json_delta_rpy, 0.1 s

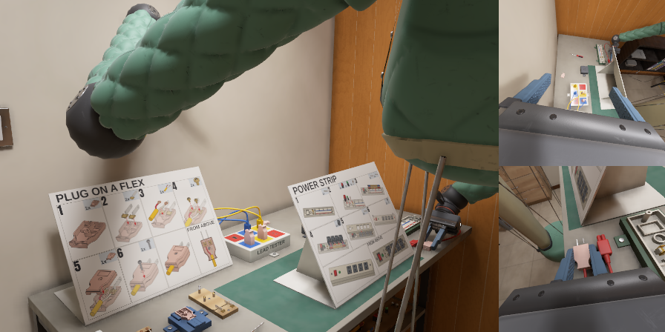R 137 -673 16, 27 79 -55, 94 -33 0, 27. L 730 -334 528, -39 -68 -62, -88 48 2, 110. Base. Camera 74 627 517, 46 -86 -21, -88 -47 0

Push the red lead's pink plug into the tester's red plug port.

{"right": {"position": {"x": 0.1, "y": 0.3, "z": 2.4}, "grip": 0.00}}
